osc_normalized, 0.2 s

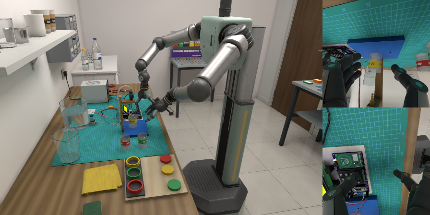R 489 -184 47, 0 0 -100, -100 1 0, 79, tips 0 -50 145, 23 102 129, 0 48 146, -23 102 130. L 488 38 97, 69 -18 -70, 24 97 -1, 69, tips 0 44 145, 23 -42 147, 0 -43 147, -23 -43 146. Base. Camera 613 1211 710, -16 -89 -42, -99 17 1

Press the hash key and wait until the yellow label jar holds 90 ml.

[-0.003, 0.003, -0.029, 0.000, 0.000, 0.000, -0.27, 0.000, 0.000, 0.000, 0.000, 0.000, 0.000, 0.000, 0.000, 0.000, 0.000, 0.000, 0.000, 0.000, 0.000, 0.000, 0.000, 0.000, 0.000, -0.10, 0.000, 0.000, 0.000, 0.000, 0.000, 0.000, 0.000, 0.000, 0.000, 0.000, 0.000, 0.000, 0.000, 0.000, 0.000]
